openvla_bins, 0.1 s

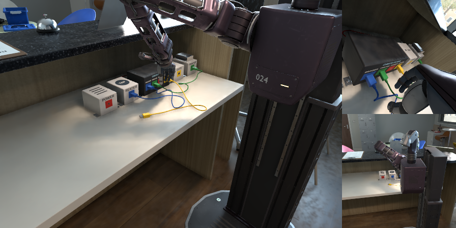R -37 -142 1059, -9 82 56, 22 -53 82, 27, tips 13 20 104, 17 59 105, 4 59 105, -11 59 102, -23 61 92. Base. Camera 1257, 4 -86 -51

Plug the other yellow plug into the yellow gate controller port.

119 135 114 128 119 122 85 128 128 128 128 128 128 128 128 128 128 128 128 128 128 128 128 128 128
